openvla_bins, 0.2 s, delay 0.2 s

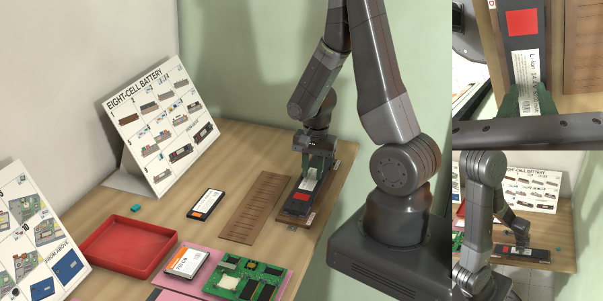R 238 64 1503, 1 87 49, -92 -19 35, 28. Base. Camera 842, -1 -87 -49

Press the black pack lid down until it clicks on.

128 131 130 128 128 128 66 128 128 128
